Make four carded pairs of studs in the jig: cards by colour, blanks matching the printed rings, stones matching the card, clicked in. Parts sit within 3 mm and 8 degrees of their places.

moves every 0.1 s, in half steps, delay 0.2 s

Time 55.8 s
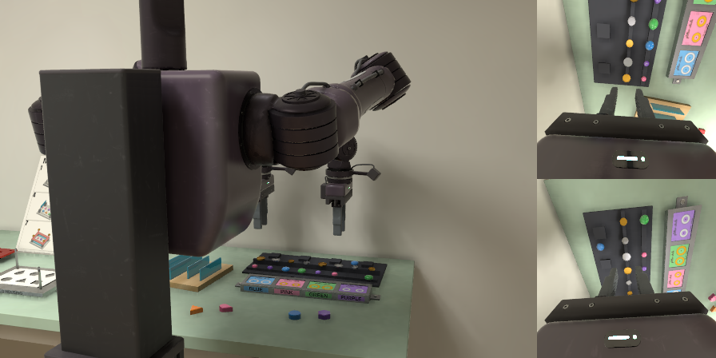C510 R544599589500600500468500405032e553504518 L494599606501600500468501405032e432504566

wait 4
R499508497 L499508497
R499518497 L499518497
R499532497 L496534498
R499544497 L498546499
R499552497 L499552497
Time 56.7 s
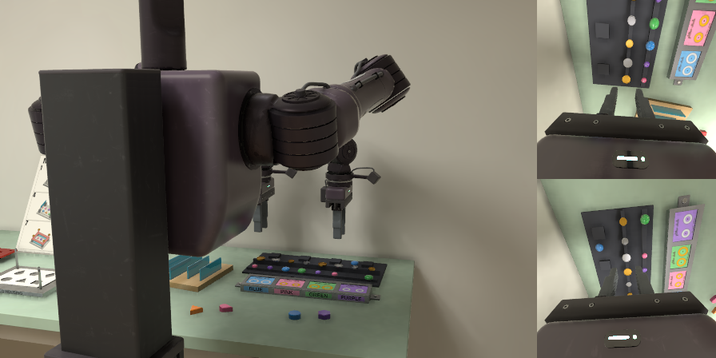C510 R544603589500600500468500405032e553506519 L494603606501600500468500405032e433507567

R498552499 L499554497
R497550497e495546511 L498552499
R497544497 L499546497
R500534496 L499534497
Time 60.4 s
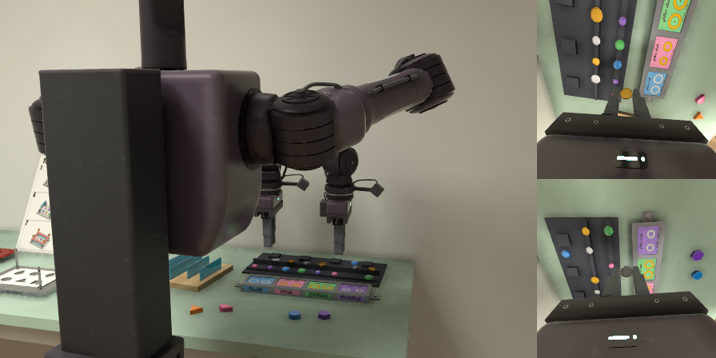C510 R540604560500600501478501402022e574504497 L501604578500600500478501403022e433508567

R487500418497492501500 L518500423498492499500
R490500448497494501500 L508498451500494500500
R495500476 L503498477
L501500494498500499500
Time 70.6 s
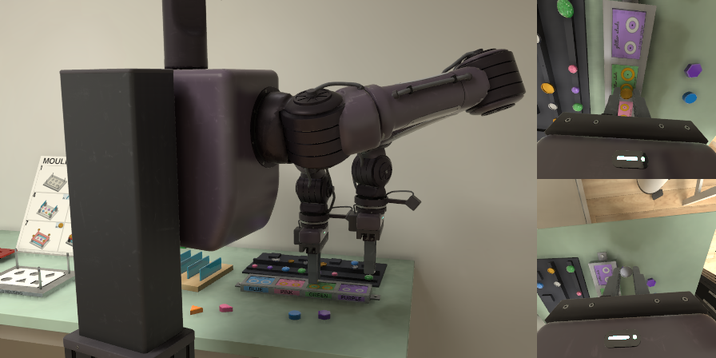C510 R553604534500600500472500404022e588505477 L525619556501600500472500404022e460518574

hold
hold
L498500499
L498496499
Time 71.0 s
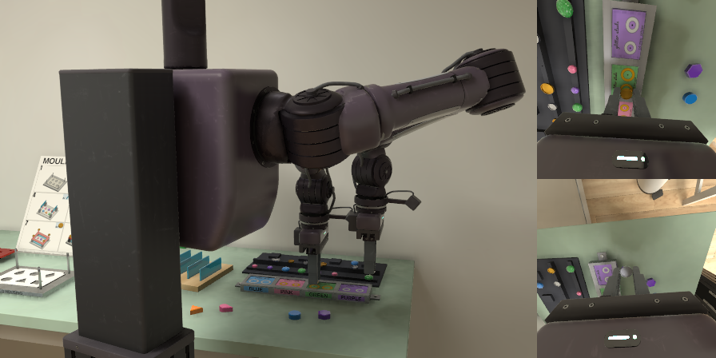C510 R553604533500600500472500404022e588505477 L525619556501600500472500404022e460518574

L501496498
L503496497
hold
L499500497
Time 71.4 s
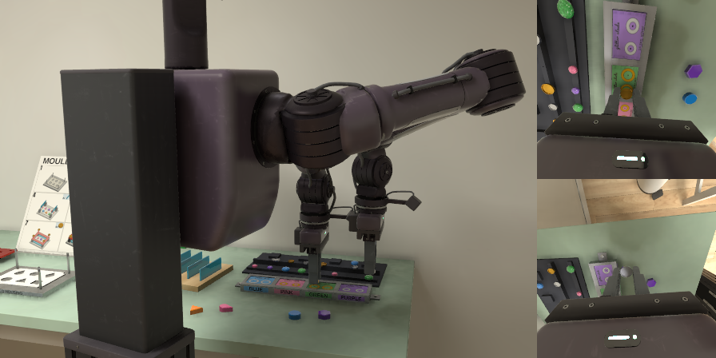C510 R553605534500600500472500404022e588505477 L526618556500600500472500404022e461518574

L498504499
L497506501
L496506500
hold
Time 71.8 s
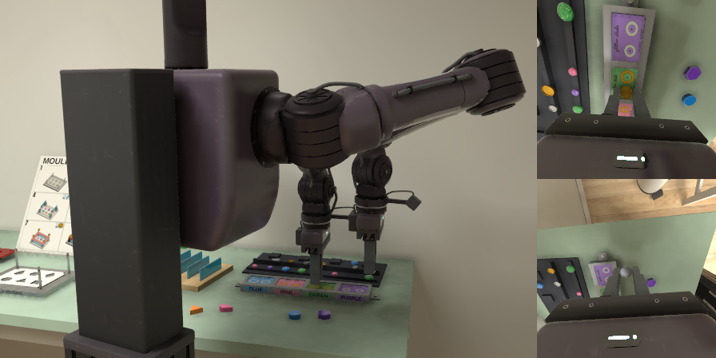C510 R553604534500600500472500404022e588505477 L526619556500600500472500404022e461518574

hold
L496500500
L496496500
L495496502
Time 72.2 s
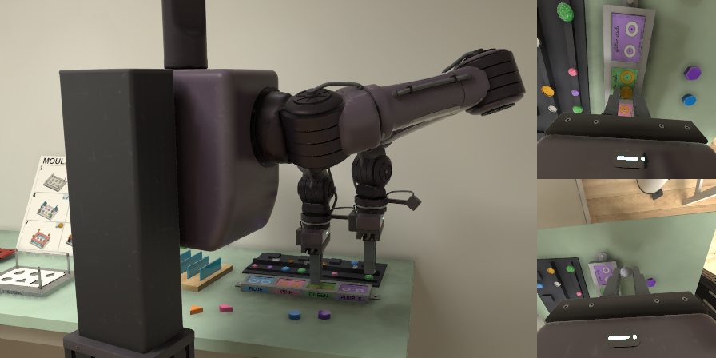C510 R553605534500600500472500404022e588505477 L526619556501600500472500404022e461518574

L492496503
L493498501
L496500500
L498504499
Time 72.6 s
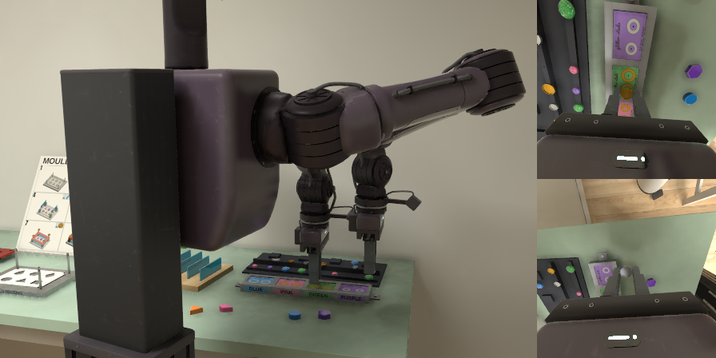C510 R553604534500600500472500404022e588505477 L526618557501600500472500404022e460518574

L498506499
hold
hold
L496500498
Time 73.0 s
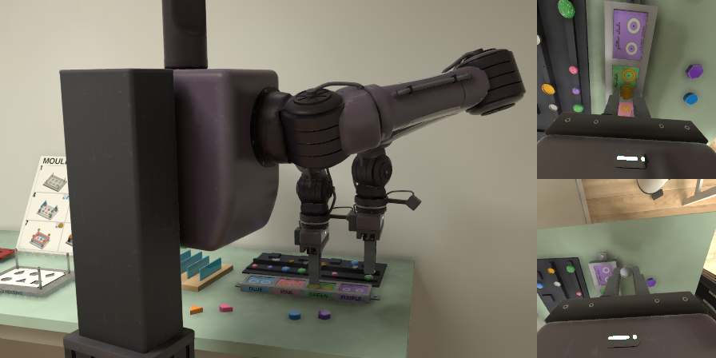C510 R553604533500600500472500404022e588505477 L526619557501600500472500404022e460518574

L496496498
L498496495
L499496493
L499498493
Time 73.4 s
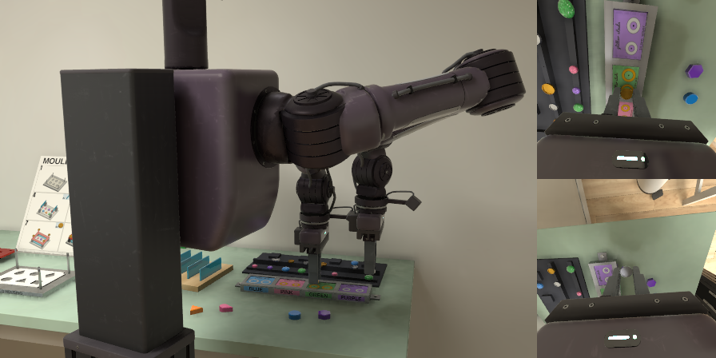C510 R553605534500600500472500404022e588505477 L526618556500600500472500404022e460518574

L499500497
L498504499
L497506501
hold
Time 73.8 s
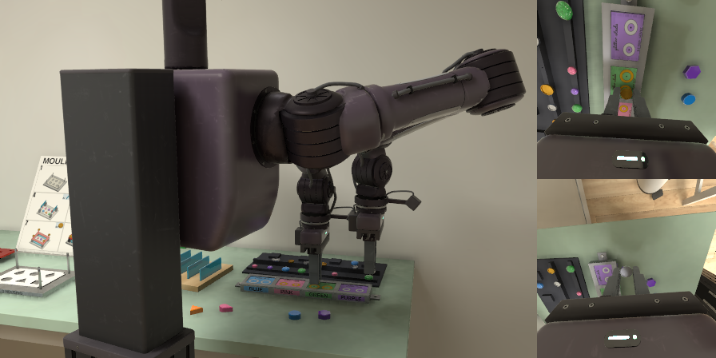C510 R553604533500600500472500404022e588505476 L526619556500600500472500404022e461518574

hold
L497500501
L496496500
hold
L494496499
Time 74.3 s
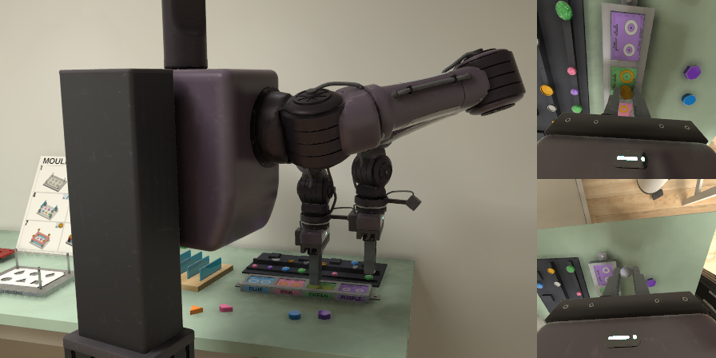C510 R553605534500600500472500404022e588505477 L526619556500600500472500404022e460518574

L494498499
L496500500
L498504499
L498506499
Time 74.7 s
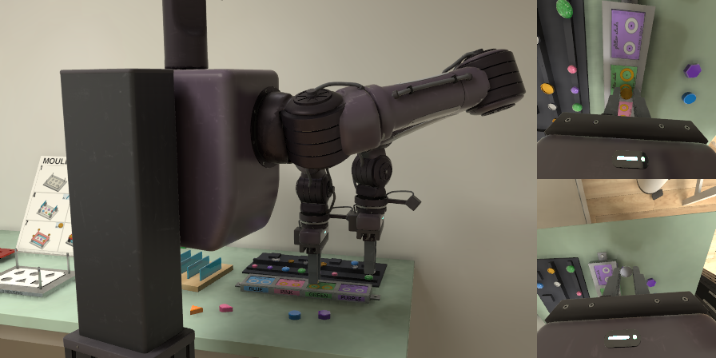C510 R553604534500600500472500404022e588505477 L525618556501600500472500404022e460518574

hold
hold
L496500500
L496496500
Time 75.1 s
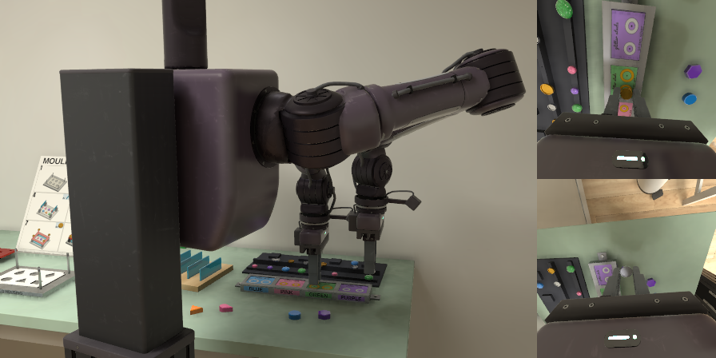C510 R553604533500600500472500404022e588505477 L526619556501600500472500404022e460518574

L499494502
L502496501
hold
L498502499
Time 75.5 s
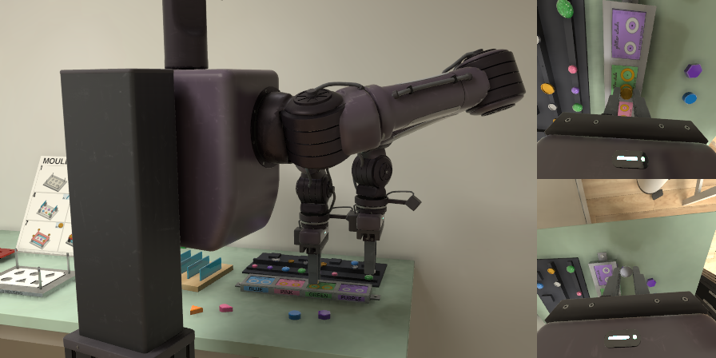C510 R553605534500600500472500404022e588505477 L526618556500600500472500404022e460518574

L498504499
L498506499
hold
hold
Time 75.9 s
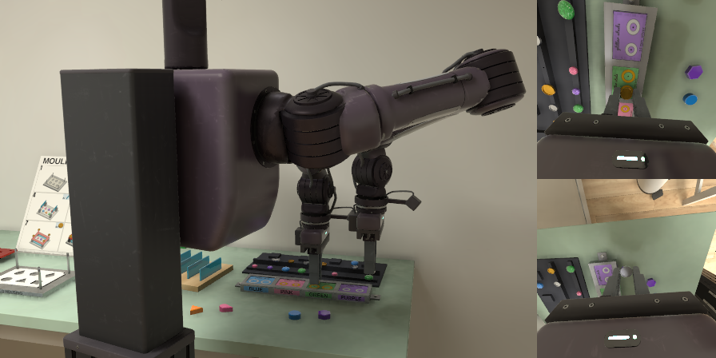C510 R553604534500600500472500404022e588505477 L526619556501600500472500404022e461519574

hold
L496496500
L496490500
L498488499498500495500
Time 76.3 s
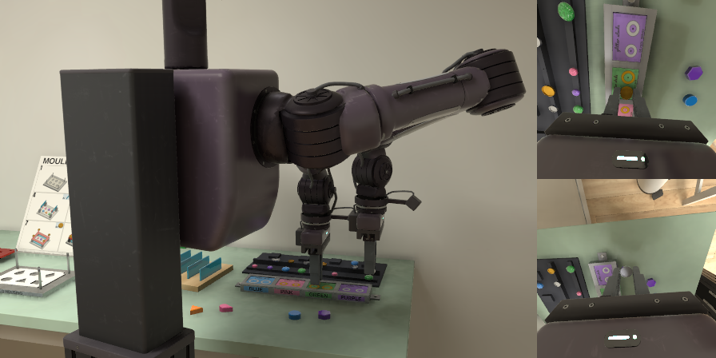C510 R553605534500600500472500404022e588505477 L526619556501600500472500404022e460519574

L496490498497500488500
L494492498494500478500
L496494498491500470500e430506537
L498496499490500467500
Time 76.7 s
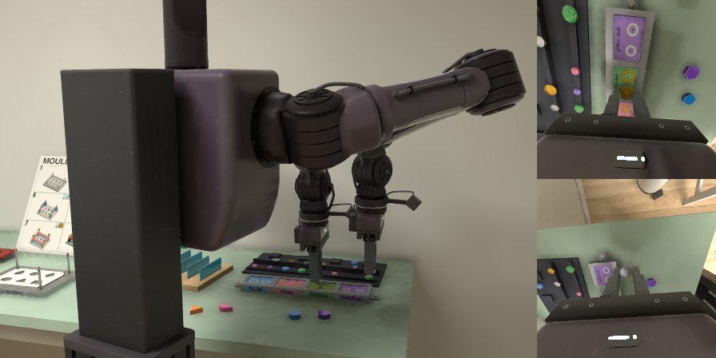C510 R553605533500600500472500404022e588505477 L526617556507600498472500404022e454518578

L498498499490500467500
L497500497492500473500
L496502498495500481500
L496504498498500488500
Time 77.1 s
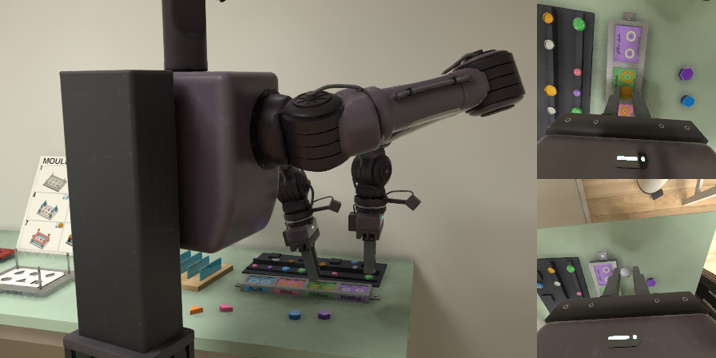C510 R553604534500600500472500404022e588505476 L526617556530595491472500404022e438522584

L498504499
L498502499
hold
hold
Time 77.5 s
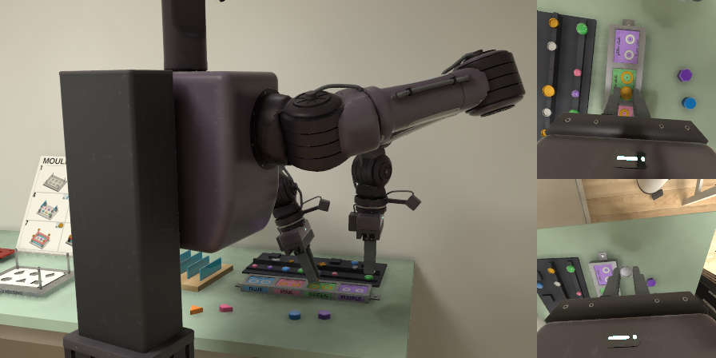C510 R553604534500600500472500404022e588505476 L526617556537592490472500404022e435524585

L496500498496500494500
L496500498495500487500
hold
L498502499500500496500
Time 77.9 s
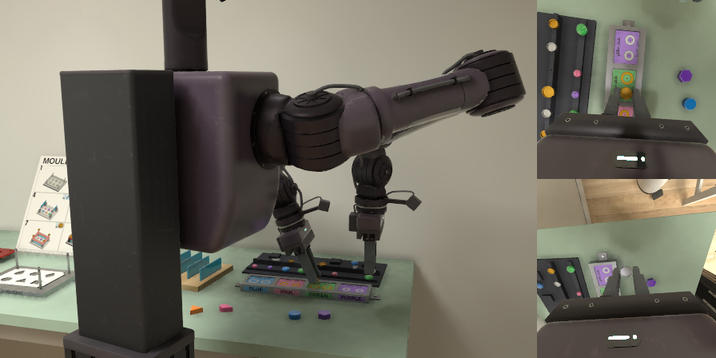C510 R553605534500600500472500404022e588505476 L526618556540591488472500404022e431525586

L500504500
L498506499
hold
hold
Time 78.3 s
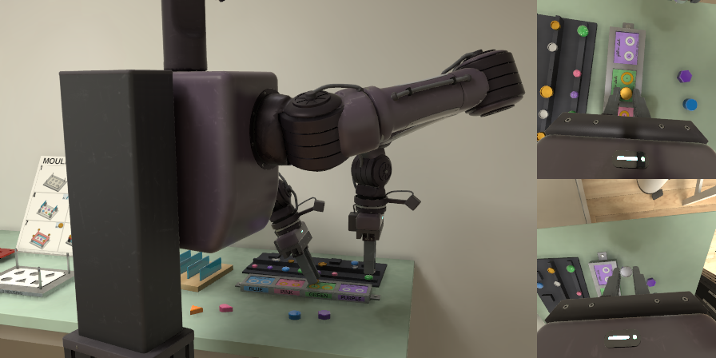C510 R553604534500600500472500404022e588505476 L526618556543590488472500404022e430526586

hold
L496502498
L498504499500500500510
L498502499500500500505
